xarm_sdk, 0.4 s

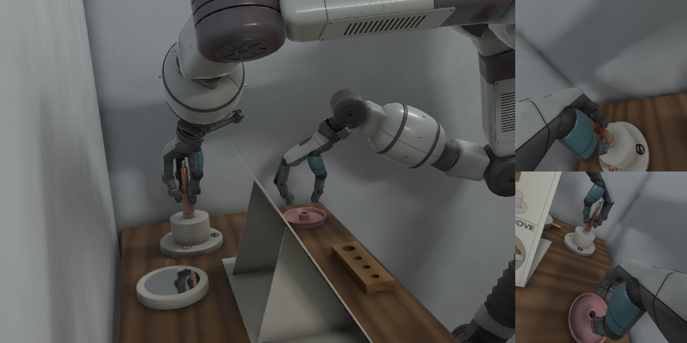R 472 -260 69, 1 0 -100, 100 -7 1, 44, tips 21 26 153, 34 90 155, 9 90 154. L 732 -111 129, 0 0 -100, -77 64 0, 18, tips 21 -39 152, 34 -80 155, 8 -76 153. Base. Camera 386 1074 551, 14 -95 -29, -99 -13 -6
right.set_servo_cartesian([471.9, -259.7, 68.5, 179.6, 0.1, 85.8])
right.set_gripper_position(312)
right.move_thumb(21.1, 26.3, 152.8)
right.move_index(33.5, 90.4, 154.5)
right.move_middle(8.7, 90.5, 154.0)
left.set_servo_cartesian([732.0, -110.8, 129.1, 179.9, 0.1, -130.0])
left.set_gripper_position(132)
left.move_thumb(20.6, -38.8, 152.4)
left.move_index(34.5, -79.7, 155.3)
left.move_middle(7.9, -75.6, 153.3)
base.move(0.0, 0.0, 0.0)

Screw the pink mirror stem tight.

right.set_servo_cartesian([471.9, -259.7, 68.7, 179.5, 0.1, 85.8])
right.set_gripper_position(314)
right.move_thumb(21.2, 26.1, 152.8)
right.move_index(33.5, 91.0, 154.5)
left.set_servo_cartesian([730.7, -112.9, 130.2, 179.6, 0.1, -100.6])
left.set_gripper_position(179)
left.move_thumb(21.2, -36.3, 152.4)
left.move_index(34.6, -83.4, 155.0)
left.move_middle(8.0, -78.7, 152.8)
base.move(0.1, -0.2, 0.0)
